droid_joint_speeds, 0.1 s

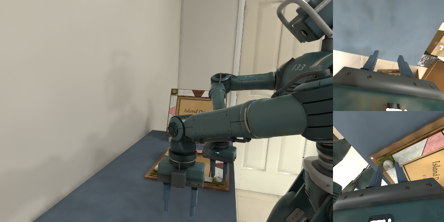R joints 86 2 -114 97 -94 75 21, 333 21 43, -4 -16 -99, 97 -25 0, 34. L joints 86 67 -105 106 -97 73 -50, 421 338 86, 1 0 -100, -100 0 -1, 54. Torso joints 426. Base. Camera 329 864 430, 25 -95 -18, -97 -26 4

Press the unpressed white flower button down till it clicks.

[-0.01, 0.20, 0.02, 0.20, -0.19, -0.25, 0.04, 0.69, -0.01, 0.02, 0.00, -0.02, 0.01, -0.02, -0.04, 0.51, 0.000, 0.000, 0.000, 0.00]
